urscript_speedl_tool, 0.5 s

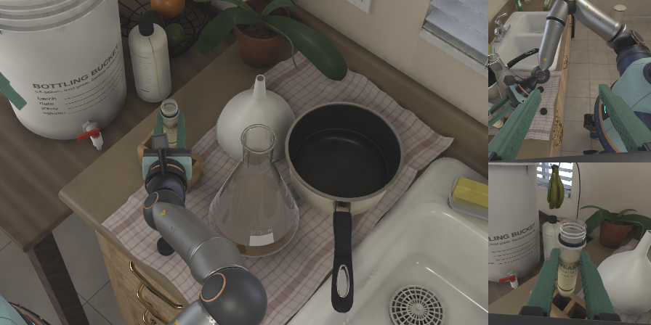R -111 1157 821, -2 27 96, 100 2 2, 26. L -331 899 633, 67 56 -49, -57 -4 -82, 80. Camera 1339, 2 84 54, 100 -2 0

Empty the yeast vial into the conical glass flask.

speedl(in_tool([0.095, 0.075, -0.095, -0.13, 0.20, 0.56]), a=5) # right
rq_move(255) # right
speedl(in_tool([0.000, 0.000, 0.000, 0.00, 0.00, 0.00]), a=5) # left
rq_move(0) # left
